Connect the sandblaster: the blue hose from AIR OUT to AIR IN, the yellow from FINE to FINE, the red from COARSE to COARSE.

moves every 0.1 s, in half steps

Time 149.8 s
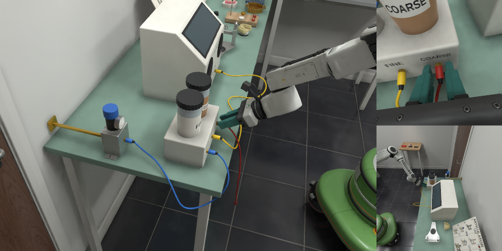C542 R536686457425561523529500596023e610581405

hold
hold
hold
hold
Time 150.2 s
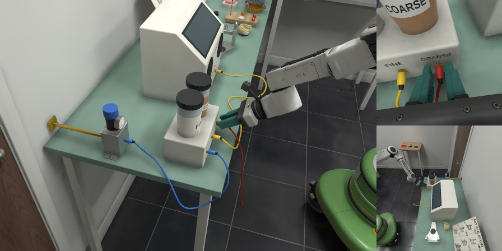C542 R536686457425561523529500596023e610581405

hold
hold
hold
hold
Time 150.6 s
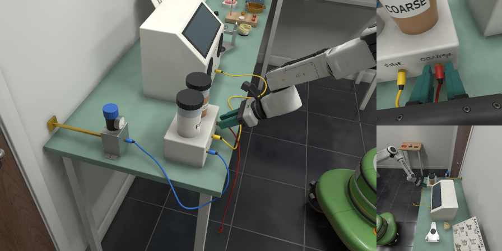C542 R536686457425561523529500596023e610581405

hold
hold
hold
hold
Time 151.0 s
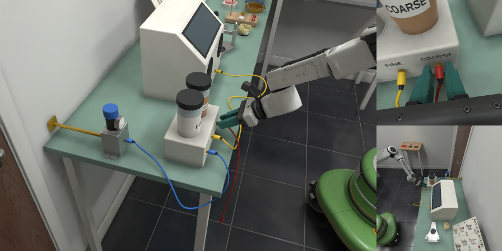C542 R536686457425561523529500596023e610581405

hold
hold
hold
hold
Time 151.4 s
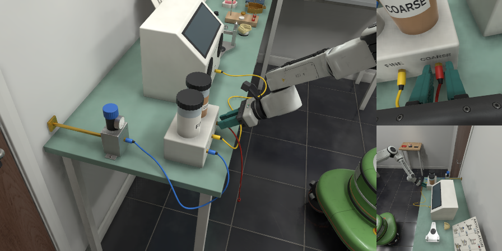C542 R536686457425561523529500596023e610581405

hold
hold
hold
hold
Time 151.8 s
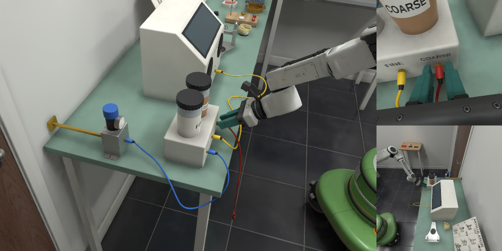C542 R536686457425561523529500596023e610581405

hold
hold
hold
hold
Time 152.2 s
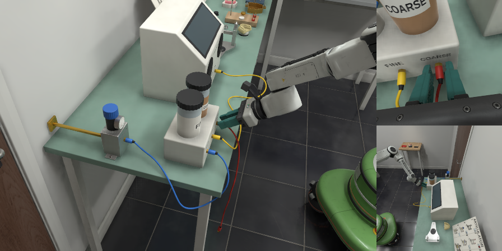C542 R536686457425561523529500596023e610581405

hold
hold
hold
hold
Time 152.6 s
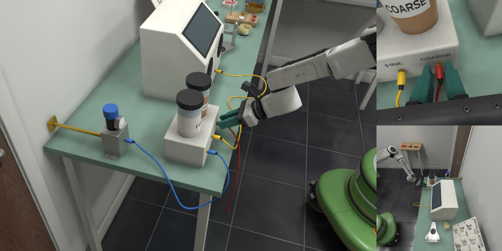C542 R536686457425561523529500596023e610581405

hold
hold
hold
hold
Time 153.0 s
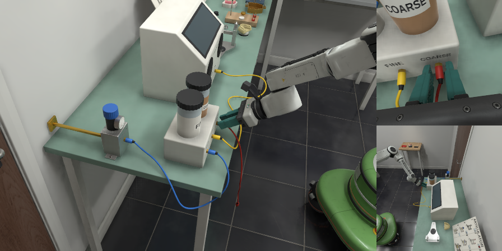C542 R536686457425561523529500596023e610581405

hold
hold
hold
hold
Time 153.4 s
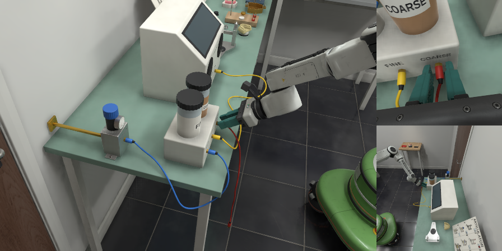C542 R536686457425561523529500596023e610581405

hold
hold
hold
hold
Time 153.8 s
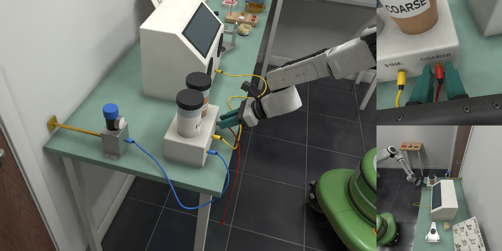C542 R536686457425561523529500596023e610581405

hold
hold
hold
hold
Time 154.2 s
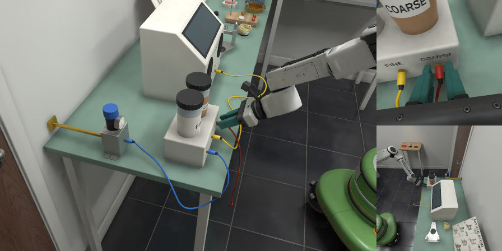C542 R536686457425561523529500596023e610581405

hold
hold
hold
hold
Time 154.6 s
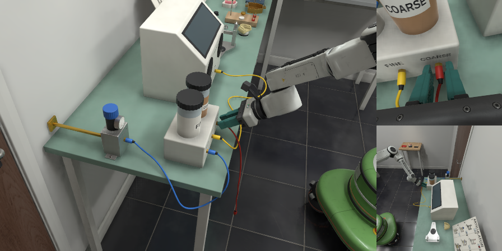C542 R536686457425561523529500596023e610581405

hold
hold
hold
hold
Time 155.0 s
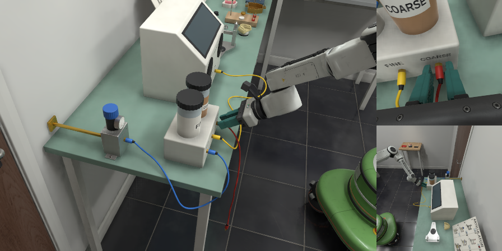C542 R536686457425561523529500596023e610581405

hold
hold
hold
hold
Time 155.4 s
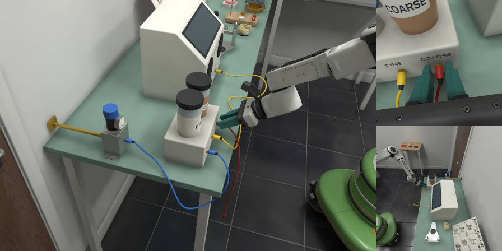C542 R536686457425561523529500596023e610581405

hold
hold
hold
hold
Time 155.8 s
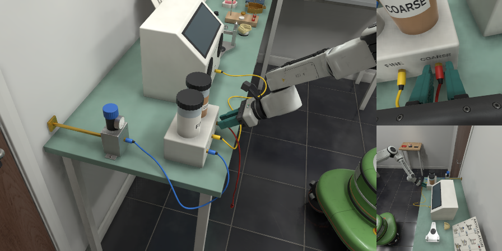C542 R536686457425561523529500596023e610581405

hold
hold
hold
hold
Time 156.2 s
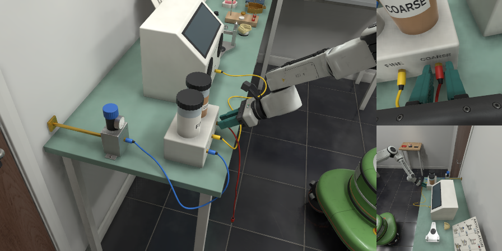C542 R536686457425561523529500596023e610581405

hold
hold
hold
hold
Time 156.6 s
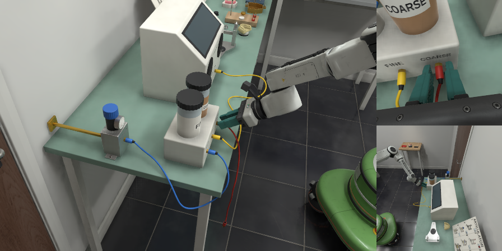C542 R536686457425561523529500596023e610581405

hold
hold
hold
hold
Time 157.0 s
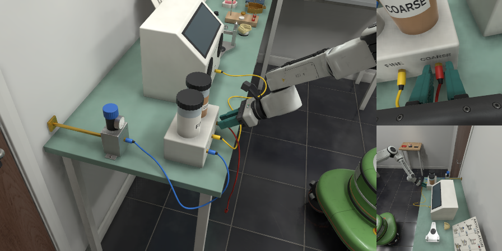C542 R536686457425561523529500596023e610581405

hold
hold
hold
hold
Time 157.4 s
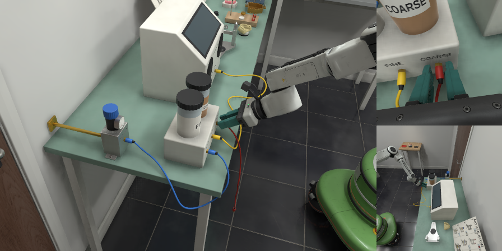C542 R536686457425561523529500596023e610581405

hold
hold
hold
hold
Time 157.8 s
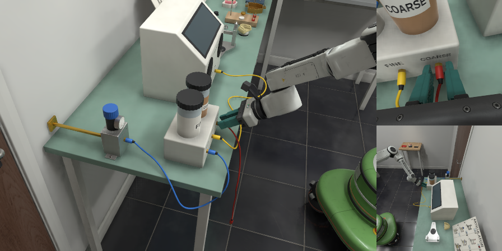C542 R536686457425561523529500596023e610581405

hold
hold
hold
hold
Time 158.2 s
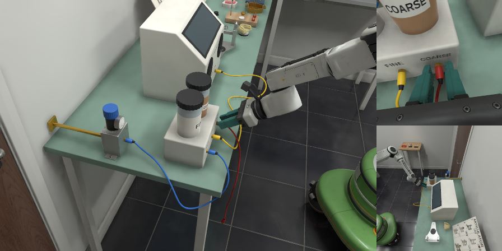C542 R536686457425561523529500596023e610581405

hold
hold
hold
hold
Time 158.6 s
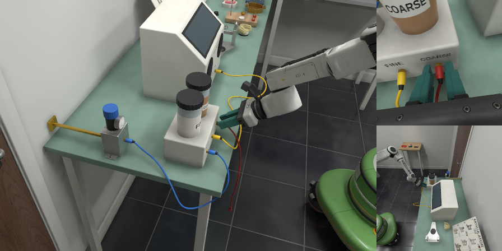C542 R536686457425561523529500596023e610581405

hold
hold
hold
hold
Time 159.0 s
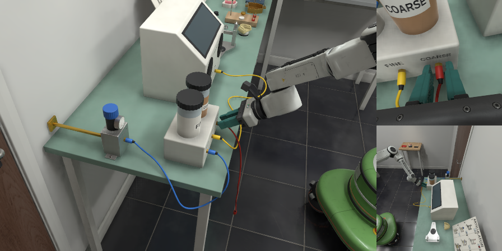C542 R536686457425561523529500596023e610581405

hold
hold
hold
hold
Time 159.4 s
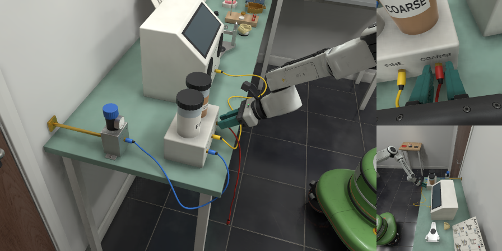C542 R536686457425561523529500596023e610581405

hold
hold
hold
hold
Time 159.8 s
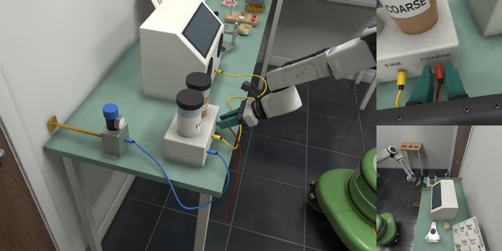C542 R536686457425561523529500596023e610581405

hold
hold
hold
hold
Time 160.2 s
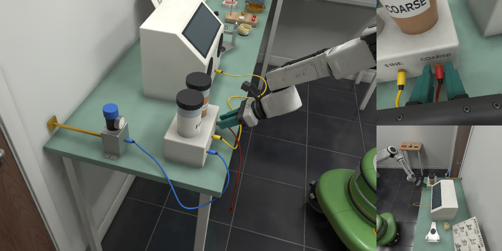C542 R536686457425561523529500596023e610581405

hold
hold
hold
hold
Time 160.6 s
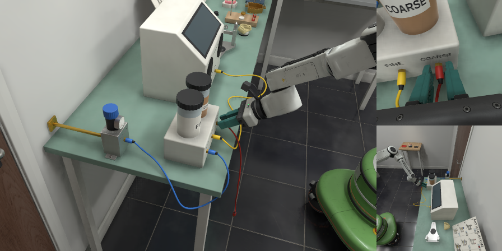C542 R536686457425561523529500596023e610581405

hold
hold
hold
hold
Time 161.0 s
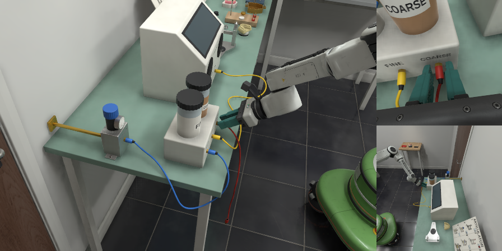C542 R536686457425561523529500596023e610581405

hold
hold
hold
hold
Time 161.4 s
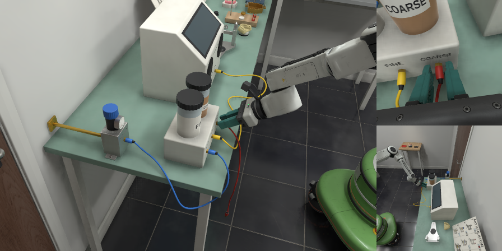C542 R536686457425561523529500596023e610581405

hold
hold
hold
hold
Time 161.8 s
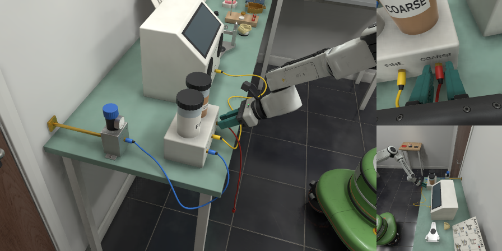C542 R536686457425561523529500596023e610581405

hold
hold
hold
hold
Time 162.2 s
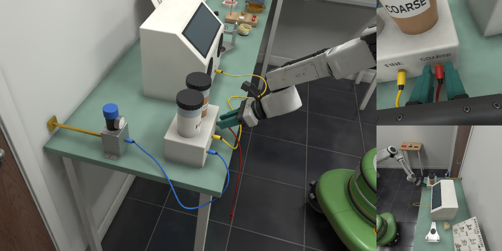C542 R536686457425561523529500596023e610581405

hold
hold
hold
hold
